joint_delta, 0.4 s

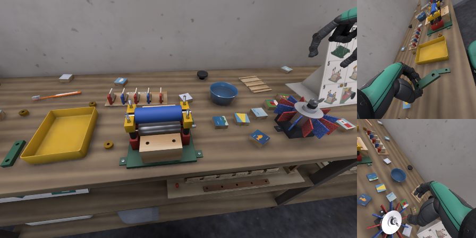R joints 118 83 -80 88 103 -83 -18, 498 -454 244, 0 0 -100, 91 42 0, 57, tips 15 11 125, 24 82 126, 6 83 126, -10 40 66, -21 40 59. L joints 86 79 -59 65 115 -92 -68, 480 525 139, -1 0 -100, -55 84 0, 16, tips 15 -30 124, 23 -61 125, 5 -60 125, -10 -42 56, -22 -41 51. Torso joints 205. Base. Head -7 36. Camera 162 -10 394, 69 -10 -71, -12 -99 2

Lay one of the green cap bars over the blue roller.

R500501500501500500500501t500499500m500500500r500500500l500500500 L650385500468410440656485t503472490i498514495m500512495r500500500l500500500 B500500500 E499500
